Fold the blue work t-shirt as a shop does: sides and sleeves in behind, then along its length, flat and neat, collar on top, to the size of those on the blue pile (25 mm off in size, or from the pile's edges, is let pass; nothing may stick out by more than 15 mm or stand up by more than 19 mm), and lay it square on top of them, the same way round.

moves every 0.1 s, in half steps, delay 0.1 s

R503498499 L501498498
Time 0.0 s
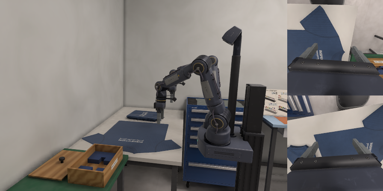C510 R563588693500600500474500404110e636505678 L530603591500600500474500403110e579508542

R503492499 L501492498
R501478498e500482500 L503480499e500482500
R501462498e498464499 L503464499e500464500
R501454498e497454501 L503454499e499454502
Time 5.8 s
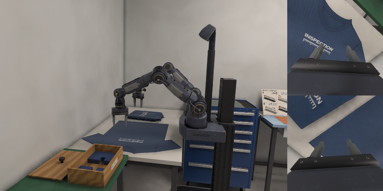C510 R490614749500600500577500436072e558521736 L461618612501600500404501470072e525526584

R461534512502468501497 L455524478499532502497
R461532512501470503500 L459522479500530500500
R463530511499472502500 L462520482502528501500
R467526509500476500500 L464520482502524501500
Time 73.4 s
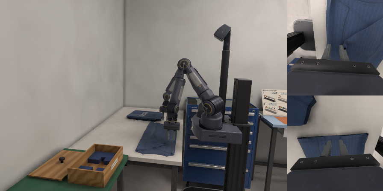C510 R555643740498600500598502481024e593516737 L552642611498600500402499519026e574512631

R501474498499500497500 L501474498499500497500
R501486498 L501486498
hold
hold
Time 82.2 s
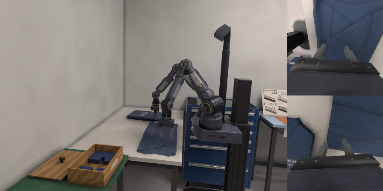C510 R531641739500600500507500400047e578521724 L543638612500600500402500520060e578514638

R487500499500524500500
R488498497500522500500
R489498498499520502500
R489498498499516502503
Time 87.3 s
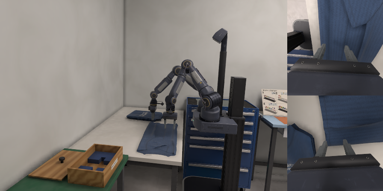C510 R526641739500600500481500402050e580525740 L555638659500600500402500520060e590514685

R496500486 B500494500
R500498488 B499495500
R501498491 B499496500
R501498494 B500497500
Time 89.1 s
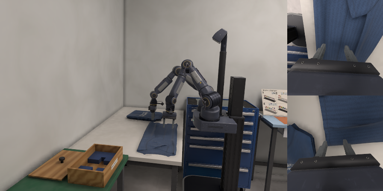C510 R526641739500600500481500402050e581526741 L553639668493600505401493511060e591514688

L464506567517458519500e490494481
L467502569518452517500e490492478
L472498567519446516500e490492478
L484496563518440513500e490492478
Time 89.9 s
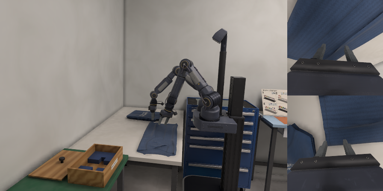C510 R526641739500600500481500402050e581526741 L544640693469594510423481440060e588511680

L562494536507442481500e491494476
L573492533504448477500e489496475
L578492529502454473500e488496477
L576488528502460473500e490498481
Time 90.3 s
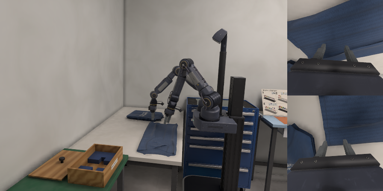C510 R526641739500600500481500402050e581526741 L555639701478597503454492412060e587509676

L571486525501468475500e491498483
L561486519501476478500e492500486
L548488514501482482500e493500489
L532492509500488488500e493502492
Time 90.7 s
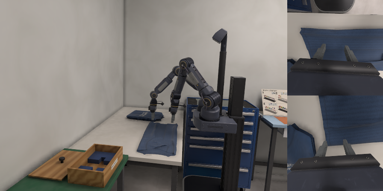C510 R526641739500600500481500402050e581526741 L570637706495600500476499403060e586508673

L514496504
hold
hold
L504500509
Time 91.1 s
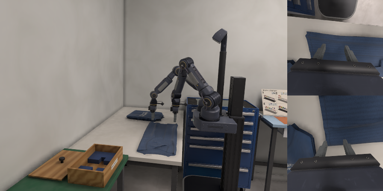C510 R526641739500600500481500402050e581526741 L574636708500600500481500402060e585508672

L507500520500500500497
R502500501 L510502531
L508504537
R502500501 L510508543
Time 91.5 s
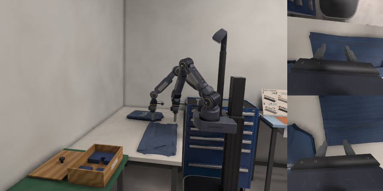C510 R526641739500600500481500402050e581526741 L575636712500600500481500402060e586509674

R502502501 L510510543
L511512541500500500496
R502504501 L511514537500500500494
R503504499 L508516535
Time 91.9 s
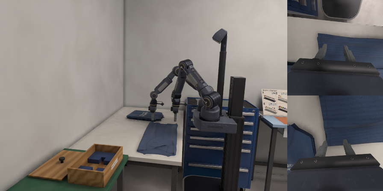C510 R526642739500600500481500402050e580526741 L576638721500600500481500402051e586512681

R503506499 L508518530
R501508498 L507522525
R501512498 L506524522
R503514499 L504524516
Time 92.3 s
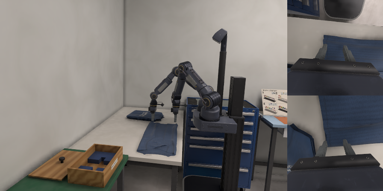C510 R526644739500600500481500402050e580527741 L578643727500600499481499402051e586516687

R502512501 L503518511
L502510504
hold
hold
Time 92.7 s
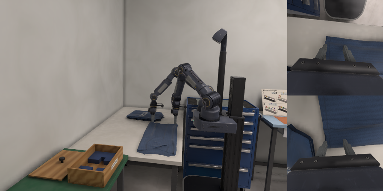C510 R526646740500600500481500402050e579529741 L578646729500600500481500402051e586520691

hold
R501502498 L501502498
R501506498 L501504498
R502510497 L501510498
R502512497500500500503 L499512497500500500503
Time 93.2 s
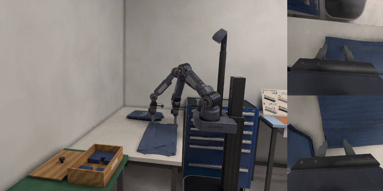C510 R526647739500600500481500402050e579529741 L578647729500600500481500402051e586520692

R502514497 L500516496
R502516497500500500504 L500516496500500500504
R502518497 L502518497
R502518497 L500518496
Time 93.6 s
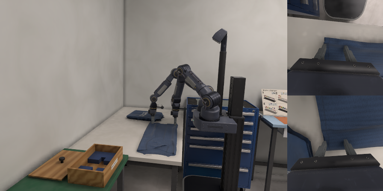C510 R526650739500600500481500402054e577532741 L578650729500600500481500402055e585522693

R502516497 L500518496
R502514497 L500514496
R502510497500500500503 L502510497
R501508498500500500503 L500508496
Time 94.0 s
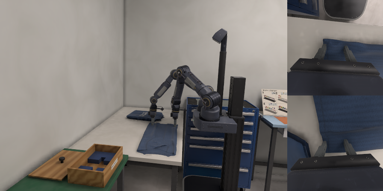C510 R526654739500600500481500402057e576534740 L577654728500600500481500402055e584524695

R503506499500500500497
hold
hold
R503504499500500500496
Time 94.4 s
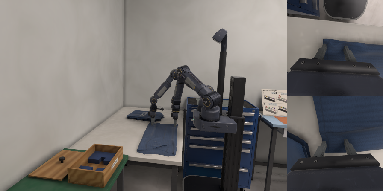C510 R526654738500600500481500402056e576535740 L577654728500600500481500402055e584525695

hold
R503504499500500500503
hold
hold
R503504499500500500495 L500506496500500500493
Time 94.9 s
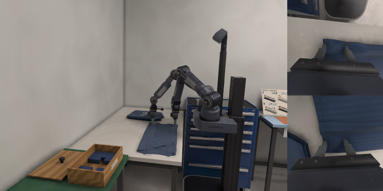C510 R526654738500600500481500402055e576534740 L577654728500600500481500402055e584525695

hold
hold
L502506497497500501504
hold
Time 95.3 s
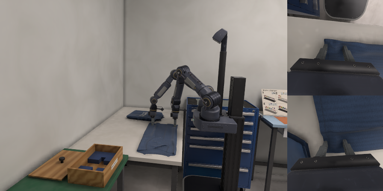C510 R526654738500600500481500402048e576534740 L577654728501600501481501402048e584525694

hold
R503504499500500500490 L502508497500502500490
R503504499500500500490
hold
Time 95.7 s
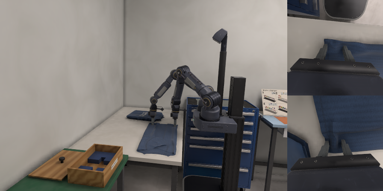C510 R526654738500600500481500402039e576534740 L577654728501600501480501402047e584525694

hold
hold
hold
R503504499500500500493 L502506497497500501493
hold
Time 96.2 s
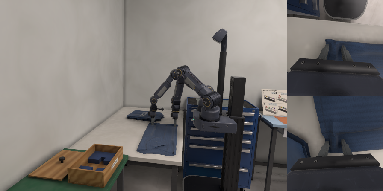C510 R526654738500600500481500402032e576534740 L577654728501600501480501402033e584525694

hold
hold
R503504499498500499490 L502508497500500500490
R503504499498500499490 L502508497500500500490
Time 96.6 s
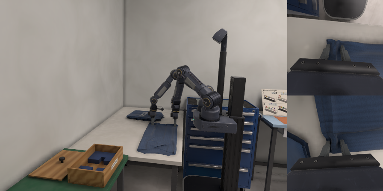C510 R526654738500600501481500402025e576534740 L577654728500600500480500402026e584525695

hold
hold
R503504499500500500493 L502508497497500501492
hold
hold
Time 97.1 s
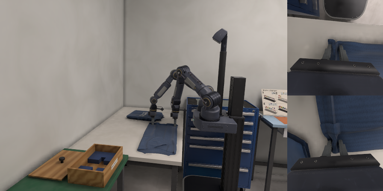C510 R526654738500600500481500402022e576534740 L577654728500600500480500402023e584525695

R503504499500500500504 L502508497500500500500
hold
hold
hold
R503504499500500500497
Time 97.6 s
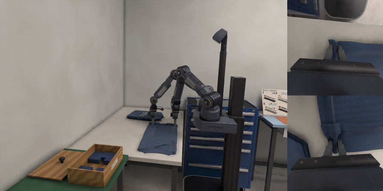C510 R526654738500600500481500402017e576534740 L577654728500600500480500402016e584525695

R501498498500500500509 L501500498500500500500
hold
hold
hold
L503500499
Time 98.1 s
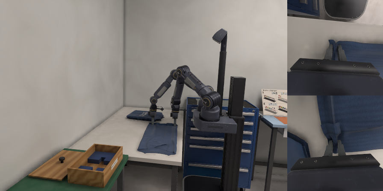C510 R526654738500600500481500402016e576534740 L577654728501600501480501402016e584525694

hold
R502502501 L503502499
R502504501 L503506499
R503506499500500500492 L503508499500500500492
R503506499500500500492 L501506498500500500492
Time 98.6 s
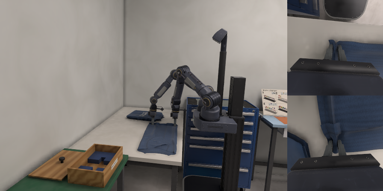C510 R526654738500600500481500402016e576534740 L577654728500600501480501402016e584525695

R503506499500500500492 L501506498500500500492
L503506499500500500495
L503506499500500500495
L503506499500500500495
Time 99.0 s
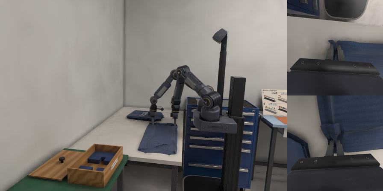C510 R526654738500600500481500402008e576534740 L577654728500600501481501402009e584525695

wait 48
R503498499 L502500497
R501490498 L502492497
R502482497 L501484494
R501472494 L501474494
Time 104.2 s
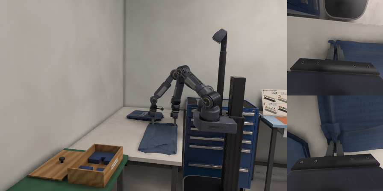C510 R526653738500600500481500402007e576534740 L577653728500600501481501402008e584524694

R501464491 L501466491
R500460488 L500460488499500502500
R499458486 L500458484
R498456483 L500456484
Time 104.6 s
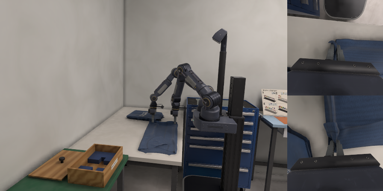C510 R526647737500600500481500402007e579530740 L577647727500600501481501402008e585519690

R497454477 L499454478
R496454475 L498456476
R496456470 L496458470
R497458468 L496458467
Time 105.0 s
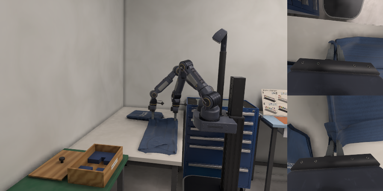C510 R525638733500600500481500402007e582525738 L576638723500600500481500402008e587513683

R497458466 L497458466
R495458465 L497460466
R495462465 L497462466
R497464466 L495464465
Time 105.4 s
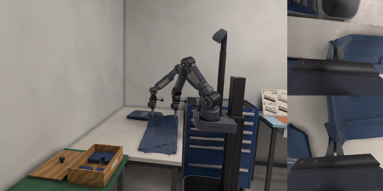C510 R524629726500600500481500402007e585521734 L575629716500600501481501402008e589506673

R498464464 L496464463
R498464464 L496464463
R494464462 L497464461
R494466462 L497466461
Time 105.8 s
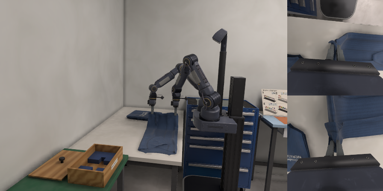C510 R523622719500600500481500402007e587519731 L574622709500600501481501402008e592502663

R496470463 L496470463
R497472466 L496472467
R498476471 L498478471
R501482475 L499482474
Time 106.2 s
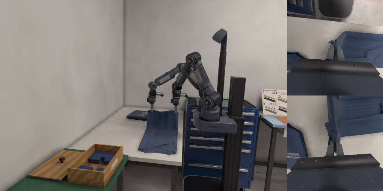C510 R522616711500600500481500402007e588519728 L573616701500600501481501402008e595498654

R499486481 L498486480
R499490486 L499488486
R501492491
R502496497
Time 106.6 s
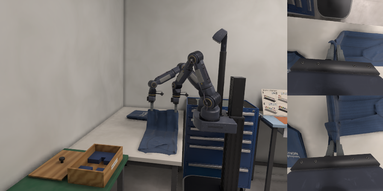C510 R521613707500600500481500402007e589519726 L572613697500600501481501402008e597497649

hold
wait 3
R503500502
L503498502
hold
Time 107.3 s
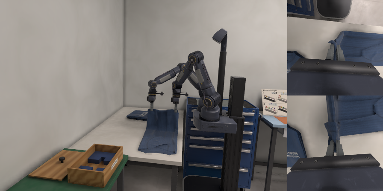C510 R521612706500600500481500402007e589519726 L572612696500600500481500402008e597497648

R502498501
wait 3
B500502500
B500510500
B500523500
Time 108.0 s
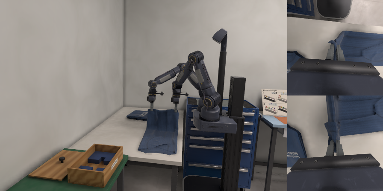C510 R521612707500600500481500402007e589519725 L572612696500600500481500402008e597497648

B500536500
B500547500
B500555500
B500563500
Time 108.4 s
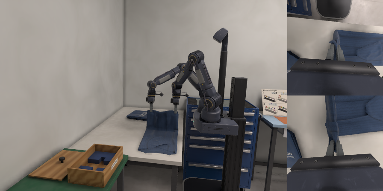C510 R519612693500600500481500402007e586519712 L570612684500600500481500402008e595497635

B500567500
B500569500
B500566500
B500563500
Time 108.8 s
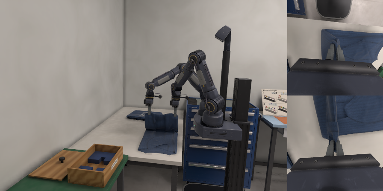C510 R514612667500600500481500402007e582519687 L565612657500600501481500402008e590497609

B500553501
R503498506 B500545500
B500534500
B500522500
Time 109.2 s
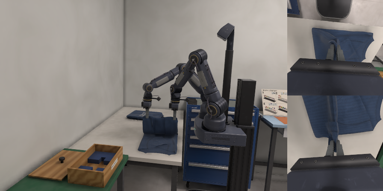C510 R509612644500600500481500402007e577519664 L560612634500600501481501402008e586497587

hold
hold
hold
hold
